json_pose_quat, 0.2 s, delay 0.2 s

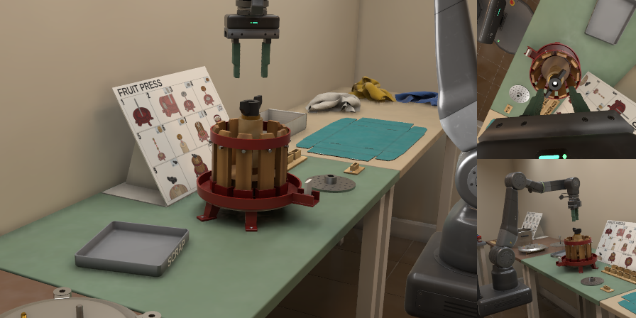R 568 -7 322, 0 0 -100, 79 61 0, 50. Base. Camera -51 1274 542, 43 -86 -28, -89 -45 2
{"arm": {"position": [0.568, -0.007, 0.322], "rotation": [0.000, 0.440, 0.898, -0.002], "gripper": 0.050}, "base": [0.000, 0.000, 0.000]}

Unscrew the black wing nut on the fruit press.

{"arm": {"position": [0.568, -0.007, 0.316], "rotation": [0.000, 0.440, 0.898, 0.000]}}
